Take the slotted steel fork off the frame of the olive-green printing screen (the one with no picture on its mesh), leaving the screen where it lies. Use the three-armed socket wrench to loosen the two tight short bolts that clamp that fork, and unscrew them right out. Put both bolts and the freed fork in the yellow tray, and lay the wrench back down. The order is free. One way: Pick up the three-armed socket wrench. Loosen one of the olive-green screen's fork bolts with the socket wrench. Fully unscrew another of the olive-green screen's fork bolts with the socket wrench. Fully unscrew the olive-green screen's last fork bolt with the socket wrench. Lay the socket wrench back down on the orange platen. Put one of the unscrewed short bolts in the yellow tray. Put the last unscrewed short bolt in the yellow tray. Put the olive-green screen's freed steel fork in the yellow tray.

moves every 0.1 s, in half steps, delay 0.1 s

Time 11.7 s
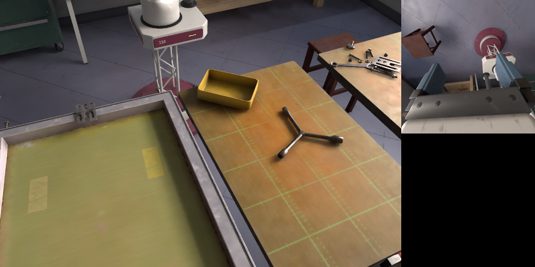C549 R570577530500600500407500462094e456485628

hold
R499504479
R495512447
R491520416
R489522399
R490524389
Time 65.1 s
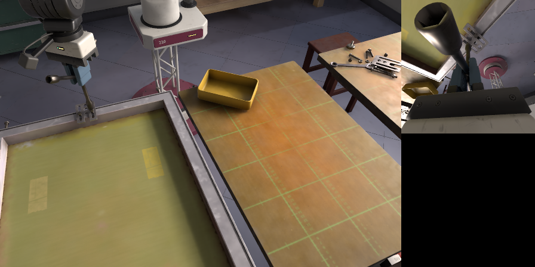C549 R431617396501600493410504543009e443511545

R500500500500592493500
R500500500500594493500
R500500500503594493500
R496498500503598486500
R488500503502604477500
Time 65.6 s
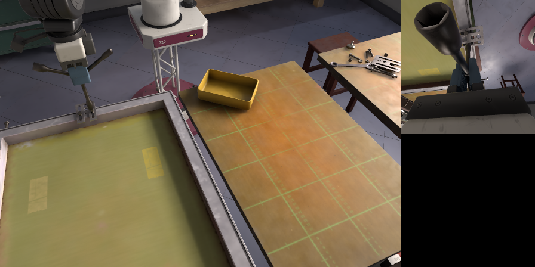C549 R431617396502600493475507597009e443511545

R486502508500608474500
R487502513498610473500
R491500515491604475500
R495502519488594477500
R499504522486580481500
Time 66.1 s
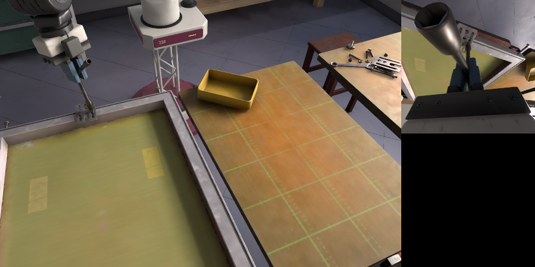C549 R428618399515597481568504573009e440509550

R499504522483564484500e504472545
R499504514487538490500
R501506506495514496500
R502504499
R501502494
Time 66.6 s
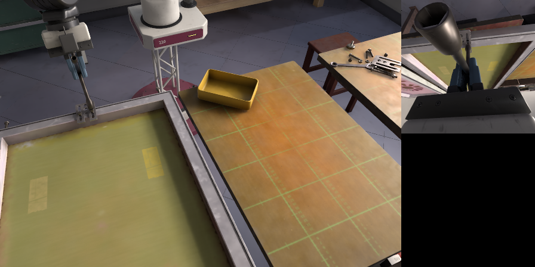C549 R428620402514593466591501541009e440504559

R504498491506500501500
R506496487512502504500
R508498486517502508500
R508498486520500509500
R507498484520498509500
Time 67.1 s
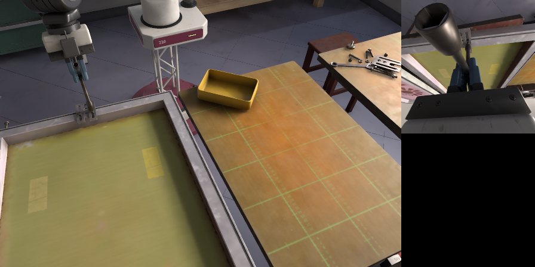C549 R429619400510596475592501540009e441506554

R505498485519500507500
R504500488519500507500
R505504490520500509500
R504502491514500508500
hold
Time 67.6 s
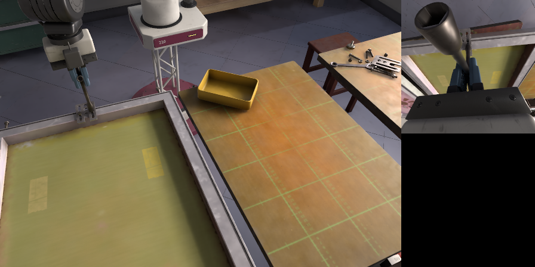C549 R431620396502600493591501540009e443510545

hold
hold
R502500499501478502500
R502500499499454503500
R500498500498434504500
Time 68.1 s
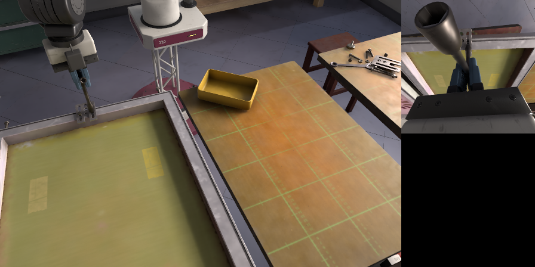C549 R431620396501600494589501546009e443511543

R500498500498420504500
R500498500499410506500
R500500500499406506500
R500498500497406507500
R501498502497406507500
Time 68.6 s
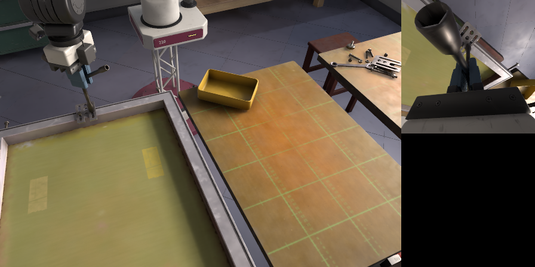C549 R431620396501600494525506597009e443511543

R501498502499404506500
R500500500500404507500
R500500500499406506500
R500498500499406506500
R500498500499404506500
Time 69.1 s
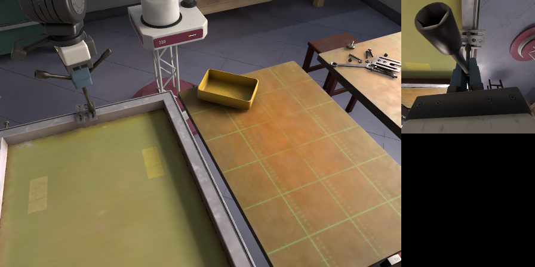C549 R431620396501600493441507580009e443511544

R500500500497404507500
R500500500497404507500
R501498502500404507500
R501498502500406507500
R500500500499406506500
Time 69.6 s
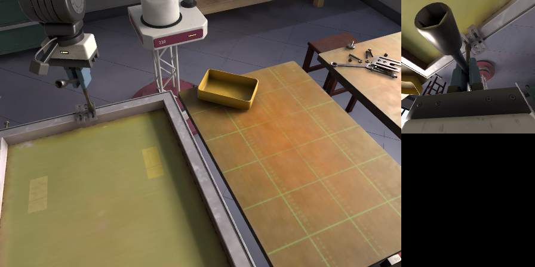C549 R431620396502600493400502503009e443511544

R500500500499404506500
R500500500499404506500
R500498500497404507500
R500498500497406507500
R500498500499406506500
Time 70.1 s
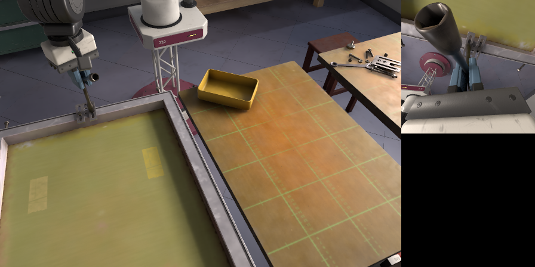C549 R431620396503600493435496424009e443511544

R500498500499404506500
R500498500497404507500
R500498500497404507500
R500500500499404506500
R500500500499406506500
